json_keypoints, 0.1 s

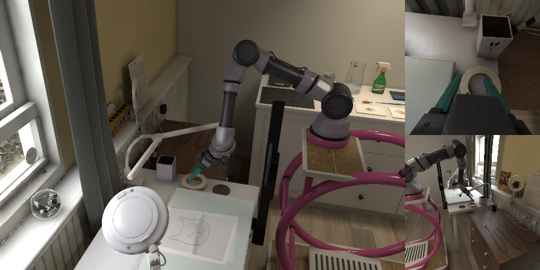R 808 88 136, 58 0 -82, 0 -100 0, 53. Camera 479 1451 1173, 18 -85 -50, -98 -22 3
{"arm": {"points": [739.1, 87.8, 233.8, 808.1, 124.8, 135.7, 808.2, 51.3, 135.6]}}

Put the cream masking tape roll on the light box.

{"arm": {"points": [736.9, 82.8, 233.9, 806.3, 118.9, 135.7, 805.5, 45.5, 135.6]}}
